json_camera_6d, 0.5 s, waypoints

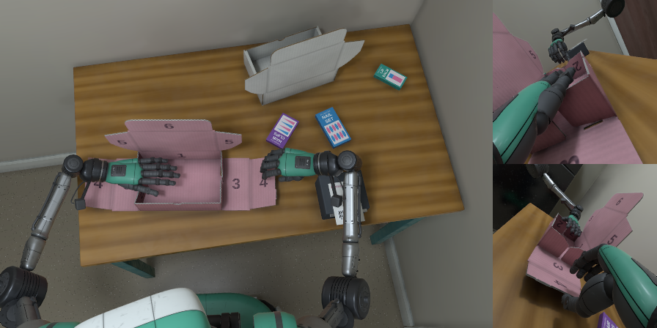R 76 35 1307, -46 25 85, -88 -22 -42, 37, tips 15 21 124, 21 73 125, 4 72 125, -12 73 122, -28 75 109. L -273 70 1351, 47 37 80, -88 21 42, 29, tips 56 -104 74, 27 -143 97, 5 -153 102, -18 -145 97, -40 -123 85. Base. Camera 2111, 0 -31 -95
{"right": {"position": [0.076, 0.035, 1.307], "rotation": [-0.079, 0.942, -0.325, -0.883, -0.218, -0.416], "gripper": 0.037, "thumb": [0.015, 0.021, 0.124], "index": [0.021, 0.073, 0.125], "middle": [0.004, 0.072, 0.125], "ring": [-0.012, 0.073, 0.122], "little": [-0.028, 0.075, 0.109]}, "left": {"position": [-0.273, 0.070, 1.351], "rotation": [0.013, 0.905, -0.424, -0.881, 0.211, 0.422], "gripper": 0.029, "thumb": [0.056, -0.104, 0.074], "index": [0.027, -0.143, 0.097], "middle": [0.005, -0.153, 0.102], "ring": [-0.018, -0.145, 0.097], "little": [-0.040, -0.123, 0.085]}, "base": [0.000, 0.000, 0.000]}

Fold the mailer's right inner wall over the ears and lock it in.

{"right": {"position": [0.066, 0.043, 1.339], "rotation": [-0.080, 0.941, -0.328, -0.883, -0.219, -0.415], "gripper": 0.037, "thumb": [0.015, 0.021, 0.124], "index": [0.021, 0.073, 0.125], "middle": [0.004, 0.072, 0.125], "ring": [-0.012, 0.074, 0.122], "little": [-0.028, 0.076, 0.109]}, "left": {"position": [-0.273, 0.076, 1.368], "rotation": [0.013, 0.901, -0.434, -0.884, 0.214, 0.417], "gripper": 0.030, "thumb": [0.054, -0.103, 0.076], "index": [0.027, -0.143, 0.097], "middle": [0.005, -0.153, 0.101], "ring": [-0.018, -0.145, 0.098], "little": [-0.040, -0.122, 0.085]}, "base": [0.000, 0.000, 0.000]}
